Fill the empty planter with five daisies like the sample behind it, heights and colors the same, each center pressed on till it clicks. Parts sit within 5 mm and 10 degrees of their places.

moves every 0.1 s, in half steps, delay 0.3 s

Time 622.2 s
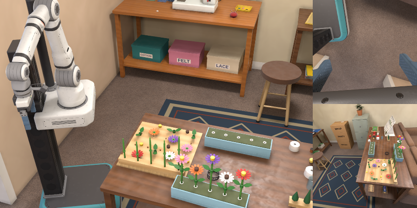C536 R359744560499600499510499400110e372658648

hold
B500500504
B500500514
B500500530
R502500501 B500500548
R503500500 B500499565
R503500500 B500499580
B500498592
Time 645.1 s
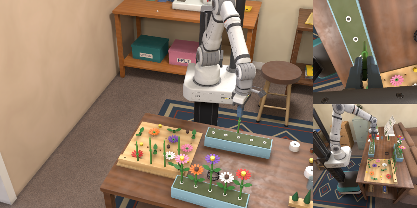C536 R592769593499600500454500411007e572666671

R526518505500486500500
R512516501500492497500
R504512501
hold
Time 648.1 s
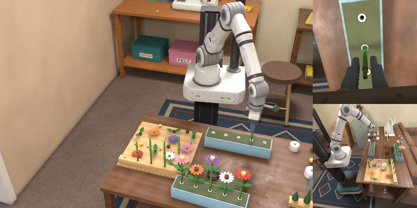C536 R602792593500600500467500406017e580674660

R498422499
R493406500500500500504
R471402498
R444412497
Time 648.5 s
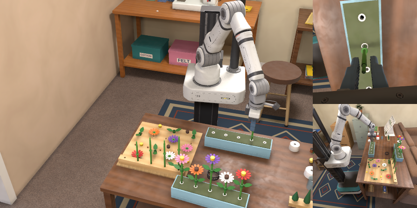C536 R602786593500600500467500406017e579671664

R415438496
R398466495
R390492496
R387504496
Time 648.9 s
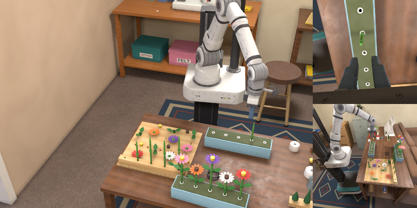C536 R594767592500600500467500406021e572666673

R385510495
R386510494
R388512492
R387512489
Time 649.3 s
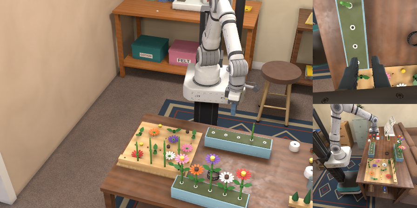C536 R571765592500600500467500406021e564665674

R387512486
R387512484
R388514482
R390512479
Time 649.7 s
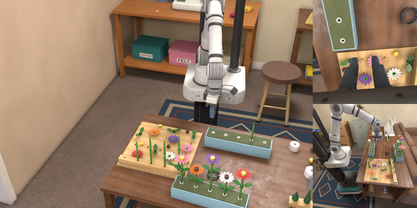C536 R547767590500600500467500406021e556666671

R390512476
R389512473
R391512472
R392512470
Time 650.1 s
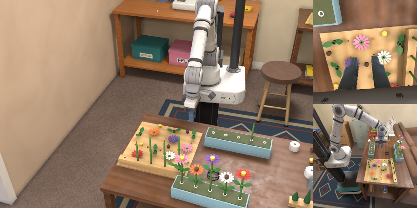C536 R524770586500600500467500406021e546671664

R393512466
R392512463
R392512463
R394514464
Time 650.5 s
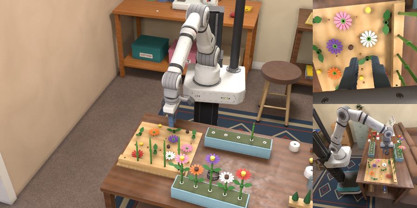C536 R501772580500600501467501406021e535679657

R399518468
R409522471
R434524477
R458524486
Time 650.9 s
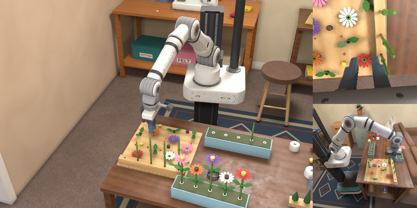C536 R479774573500600501467501406021e523692648

R480520493
R492514497
hold
hold
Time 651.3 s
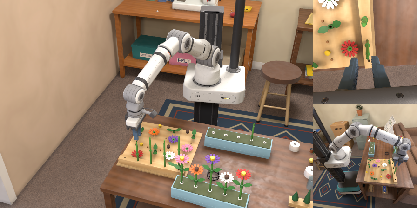C536 R466779569500600501467501406021e516702644

hold
hold
R502522501
R504544501
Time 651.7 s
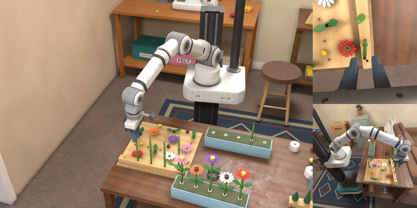C536 R466781569499600500467500406021e516702644

R503562500
R503562500
R502548501
R500528500
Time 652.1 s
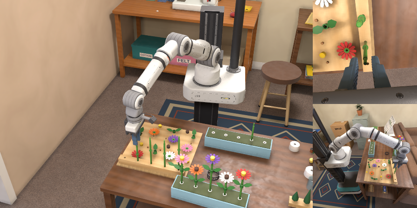C536 R466788569499600500467500406021e516704643

R499510502
R499504502
hold
R500500500498500499485
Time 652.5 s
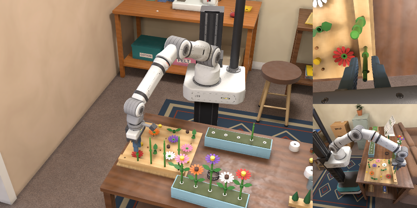C536 R466795569500600501467500406021e515706641

hold
hold
hold
hold
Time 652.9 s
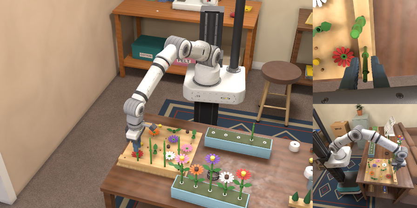C536 R466795569500600500467500406011e515706642

hold
R500500500500500500497
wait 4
R500480500
R502458501
R503434502
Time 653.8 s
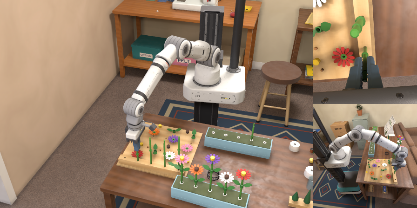C536 R466795569500600500467500406007e515706642

R509424504
R533422510
R561428519
R587448528
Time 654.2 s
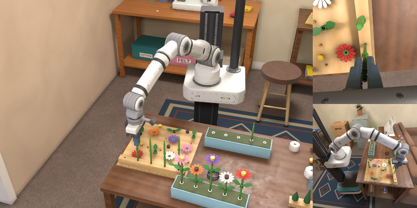C536 R467784569500600500467500406007e516701644

R600470534
R606486536
R607492534
R609496535
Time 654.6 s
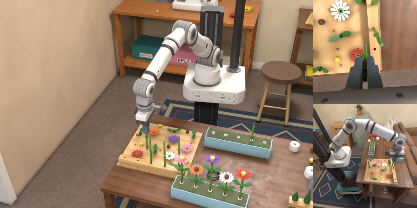C536 R483773574500600499467499406007e527687651

R607496534
R607496534
R606496536503500500500
R608496537
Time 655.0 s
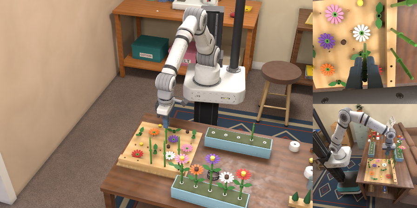C536 R506772581500600499467499406007e539676659

R607496534
R607496534
R606496536
R606496536
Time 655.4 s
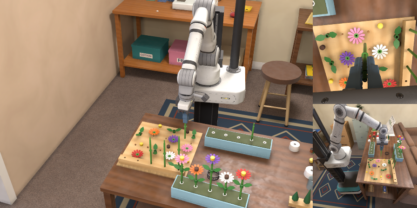C536 R528771588499600500467500406007e550669667

R609496535
R607496534
R604498535
R590504531
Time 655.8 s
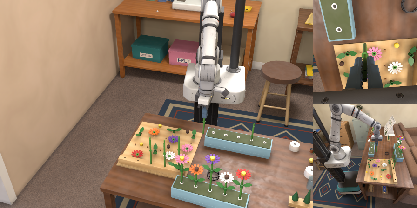C536 R550770595500600500467500406007e558664674

R572512525
R546516515
R528516509500500500500
R514516505
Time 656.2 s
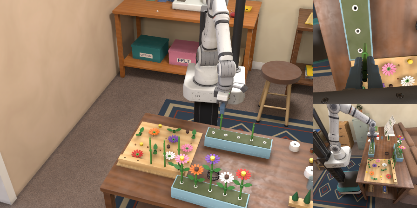C536 R569771602500600500467500406007e565663679

R506512502
hold
hold
R500500500
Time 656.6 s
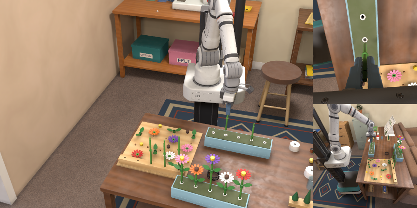C536 R573774603500600500467500406007e566663678

hold
R500504500
R500518500
R500532500
R500534500
